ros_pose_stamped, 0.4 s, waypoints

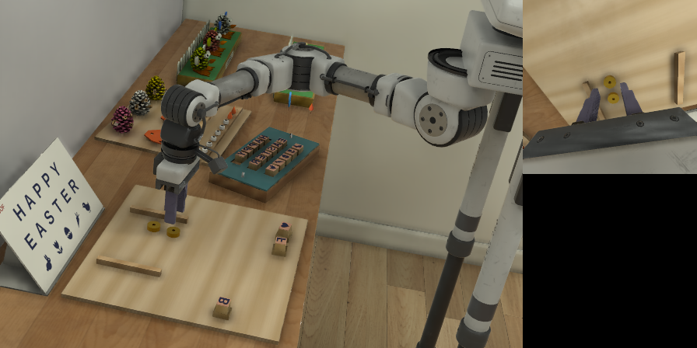R 720 113 862, 0 0 -100, 12 99 0, 37. Base. Camera 466 1363 1661, 7 -88 -48, -98 -15 13
pose: {position: {x: 0.7195, y: 0.1131, z: 0.8621}, orientation: {x: -0.063, y: -0.998, z: 0.000, w: 0.001}}
gripper: {position: 0.0375}
base: {forward: 0.0000, left: 0.0000, turn_left: 0.000}

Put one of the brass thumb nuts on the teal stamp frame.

pose: {position: {x: 0.7193, y: 0.1123, z: 0.8224}, orientation: {x: -0.063, y: -0.998, z: 0.000, w: 0.001}}
base: {forward: 0.0000, left: -0.0001, turn_left: 0.000}
